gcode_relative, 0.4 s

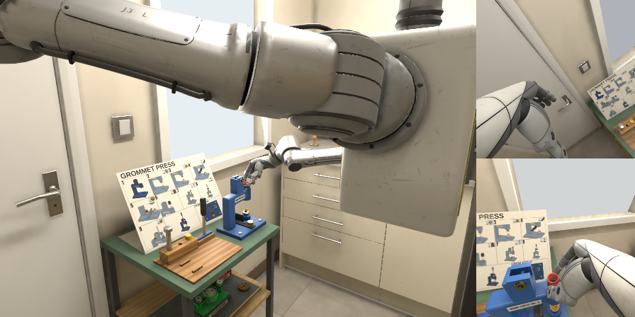R 660 -327 953, 26 52 -82, 90 -44 0, 13, tips 15 31 134, 16 71 135, 7 48 68, -11 46 60. L 617 236 1448, 0 0 -100, -100 0 0, 104, tips 9 10 133, 25 -112 135, 6 -113 135, -11 -113 131. Camera -46 585 1342, 62 -75 -24, -77 -63 -1

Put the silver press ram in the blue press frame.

T1 G91 G1 X0.0 Y0.0 Z0.0 A0.0 B0.0 C0.0 S21.7
T1 M100 (thumb) -1.0 -4.2 0.0
T1 M100 (index) 0.0 3.2 0.0
T1 M100 (middle) -0.9 -0.5 9.8
T1 M100 (ring) 0.0 -2.4 9.3
